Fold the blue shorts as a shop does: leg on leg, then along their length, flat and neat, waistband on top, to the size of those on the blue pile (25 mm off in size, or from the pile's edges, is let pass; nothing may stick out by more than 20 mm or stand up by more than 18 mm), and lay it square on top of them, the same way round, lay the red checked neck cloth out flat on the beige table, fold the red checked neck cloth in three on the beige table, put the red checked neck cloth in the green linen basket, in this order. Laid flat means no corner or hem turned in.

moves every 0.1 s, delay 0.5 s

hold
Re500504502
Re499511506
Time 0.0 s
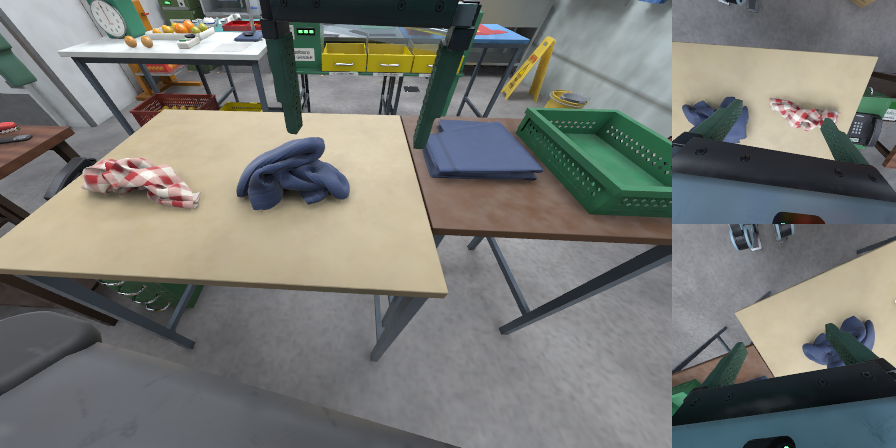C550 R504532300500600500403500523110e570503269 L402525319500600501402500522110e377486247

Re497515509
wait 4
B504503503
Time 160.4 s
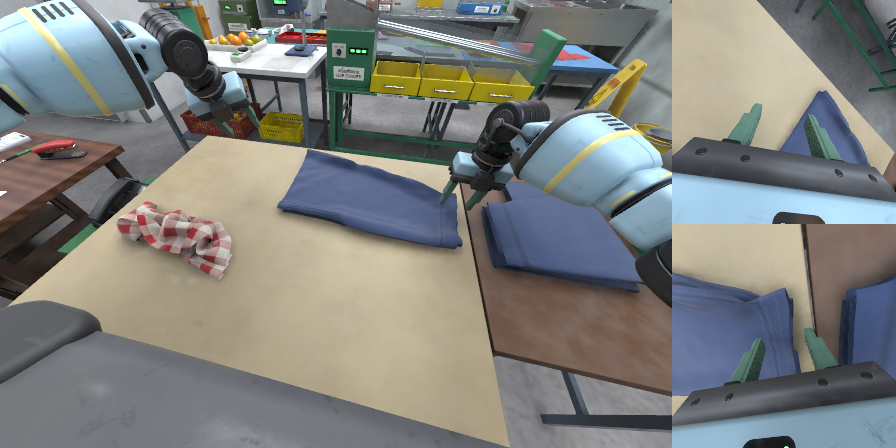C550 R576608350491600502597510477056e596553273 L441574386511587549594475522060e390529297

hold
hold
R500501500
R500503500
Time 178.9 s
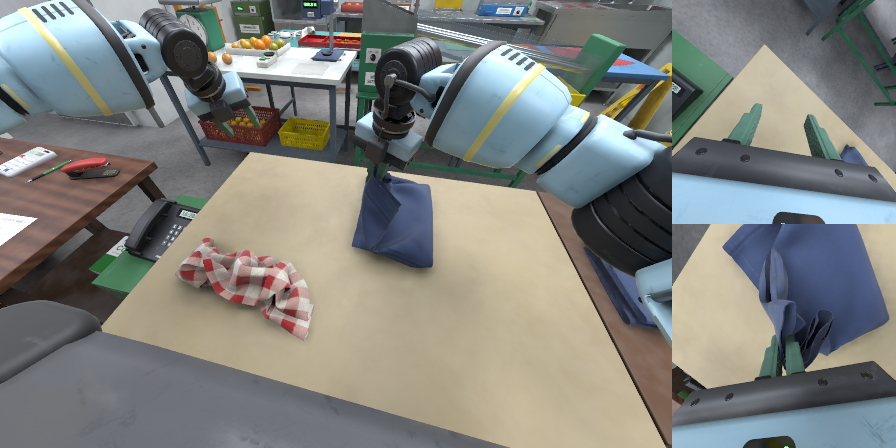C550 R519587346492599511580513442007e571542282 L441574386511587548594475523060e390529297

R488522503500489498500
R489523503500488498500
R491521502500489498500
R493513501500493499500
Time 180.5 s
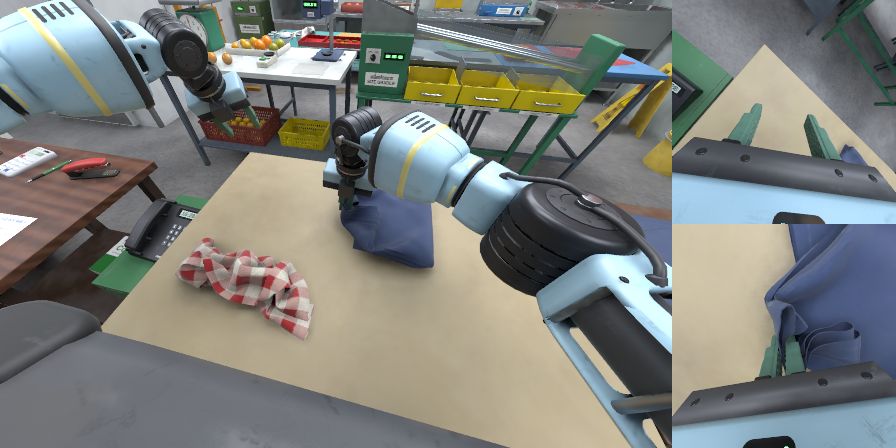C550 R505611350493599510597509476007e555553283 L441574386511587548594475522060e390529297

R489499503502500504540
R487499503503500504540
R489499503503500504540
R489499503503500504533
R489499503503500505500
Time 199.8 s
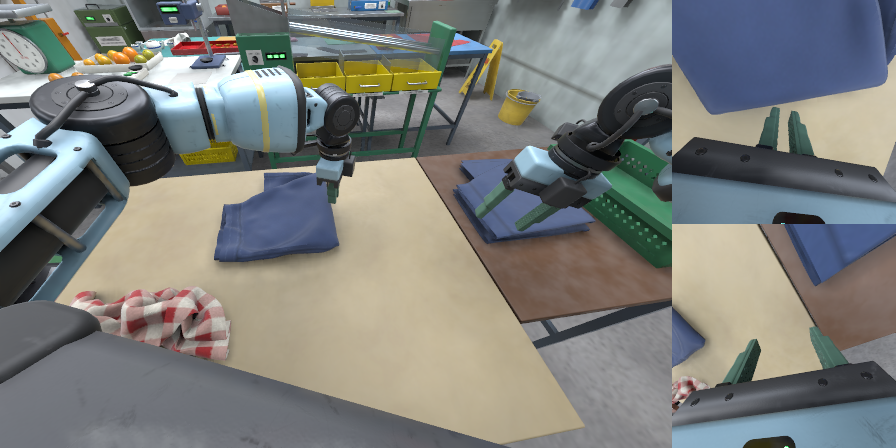C550 R576584316480598505595521477070e624547248 L497603352499600500524500597014e434537312

R482502503502497501490 L496496506501504502540
R464503505503494501500 L492493512501508504540
R456504506503493501500 L490492514501510505538
R457504506504494502500 L490492514502510506500
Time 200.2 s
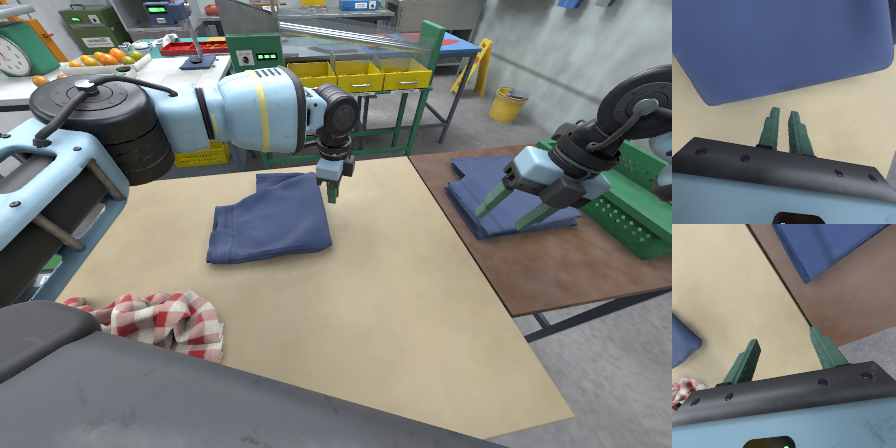C550 R576584316480598505595520477070e624547249 L497603352499600500524500597014e434537311

R460504506504494502500 L492492513502510506500
R461504506504493502500 L493493512502510505500
R461505505504493502500 L492494512502510505500
R462505505504493501500 L492495512502510505500
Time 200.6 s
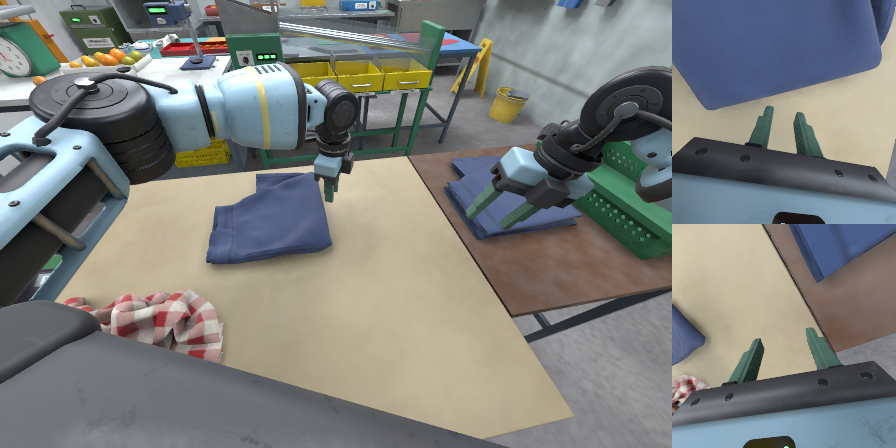C550 R566585318479598507596522483060e620548254 L495601356496600501531500595044e436536311

R464505505504493501500 L494496511502510505500
R466505505504494502500 L495497511502510505500
R467505504503495502500e484500512 L495498510500511506500
R468505504502496502500e483499512 L495499509499513506500
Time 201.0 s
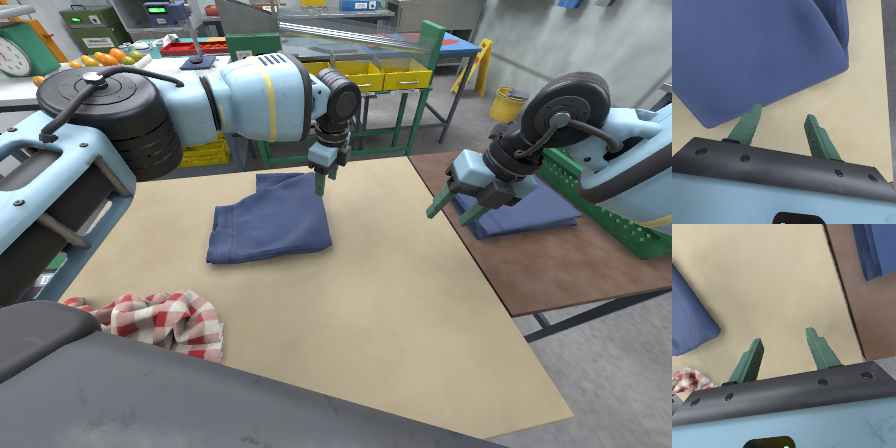C550 R549587321476597510597525494060e613550261 L491598361488599505545501589060e438535311

R469505504e481503512 L496500508498514505500
R470506503501499502500e481506511 L496500508497515505500
R470506503501498502500 L496500508496515506500
R472506504501498502500 L496500507496515506500
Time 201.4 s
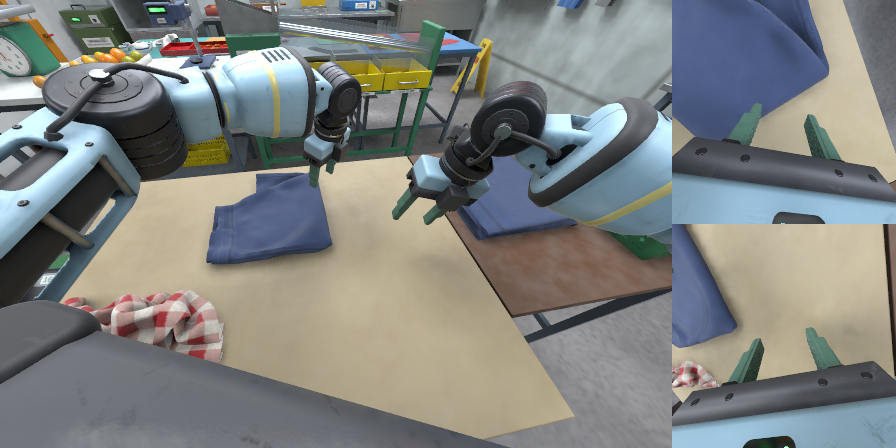C550 R533589323473595513596527505060e605552268 L489596366482598510558502581060e441535311

R472506503501499502500 L496500507496515506500
R473507502501499502500 L497501507496515505500
R473507503 L497501507496516505500
R475507503501499501500 L497502506497516506500
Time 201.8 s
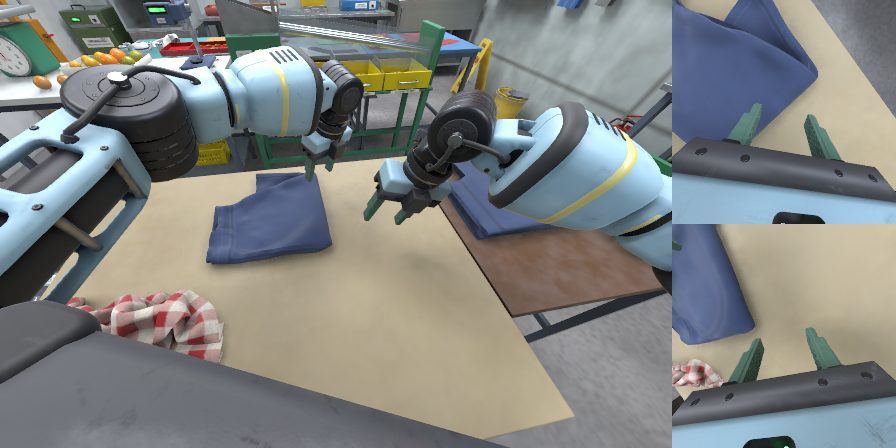C550 R520592324470594513595529509060e597553273 L487596369476597511573511567060e446536310

R476507502502498502500 L497503506497515506500
R477507502 L498503505496515505500
R478507502501499502500 L499503505496515505500
R480507502501499502500 L498503505497514505500e507499498
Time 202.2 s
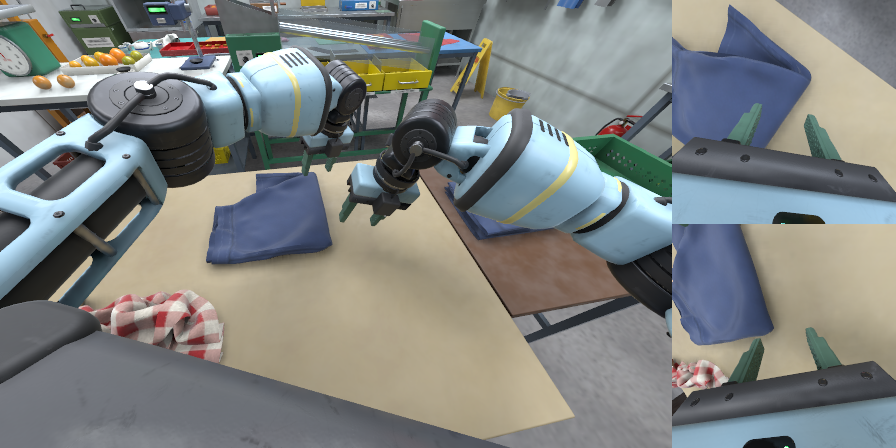C550 R508595326467593514594531511060e588555277 L485596372471595511585521548060e450537310

R488505501 L499502503498509504500e506499498
R496502500
hold
hold
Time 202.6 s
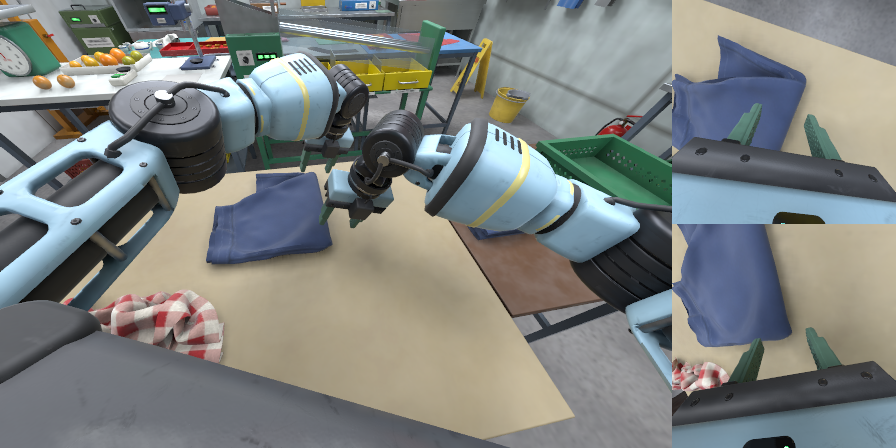C550 R498598327465593515593533514060e581557279 L484597375466593513592530526060e454539309

hold
hold
R497507503500500501500 L497508500
R495514505500499502500 L494515501500500501500
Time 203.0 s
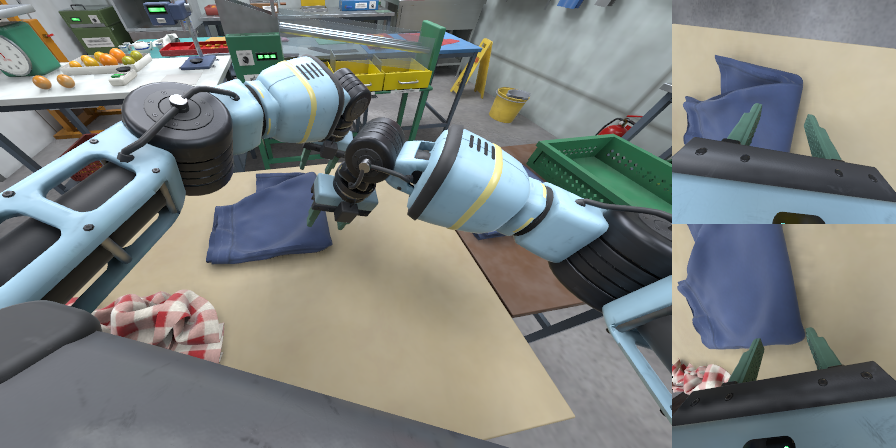C550 R494599327464592515593534515060e579558279 L484598376463592515593535515060e455539309

R494518506500499502500 L493518502500500502500
R495516506500500502500 L494516501500500502500
R497510504 L497510500
L498503500500500501500
L500500500
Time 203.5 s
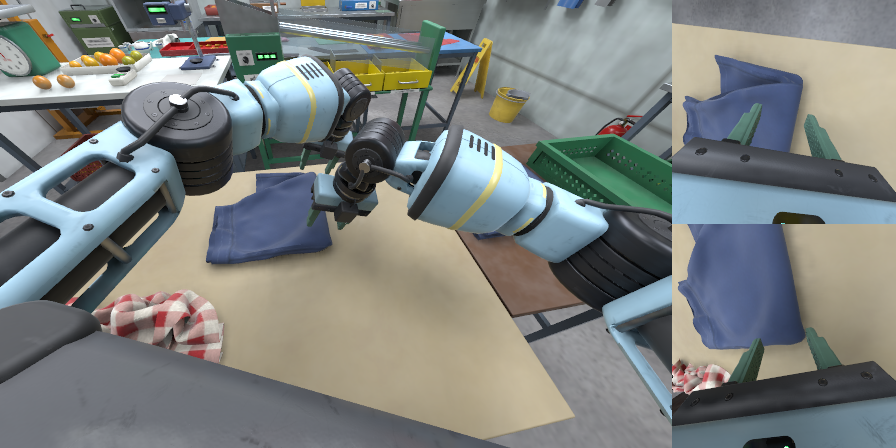C550 R493601328463592515592535515060e578560279 L483600376463592515593535515060e454541309

hold
hold
hold
R499502500 L499502500
